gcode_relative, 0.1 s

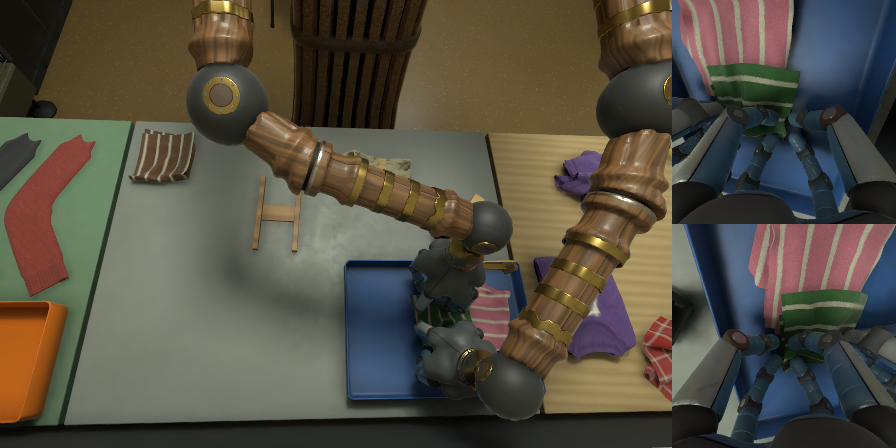R 674 154 26, 17 1 -99, 69 -71 11, 30, tips 0 -23 179, 23 0 178, 0 26 178, -20 2 179. L 784 150 25, -22 0 -98, 70 70 -16, 27, tips 0 23 178, 24 0 177, 0 -23 178, -24 0 178. Base. Camera 824 -112 800, -37 7 -93, 1 100 7

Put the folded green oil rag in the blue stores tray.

T1 G91 G1 X-1.1 Y-1.0 Z-0.5 A0.0 B0.4 C0.0 S40.5
T1 M100 (thumb) 0.0 -1.5 -0.5
T1 M100 (middle) 0.1 -2.2 -0.2
T1 M100 (ring) 2.4 1.0 0.4
T2 G91 G1 X1.4 Y-0.9 Z0.0 A0.0 B-0.6 C0.0 S42.3
T2 M100 (index) -2.5 1.0 -0.3
T2 M100 (middle) 0.1 2.7 -0.1
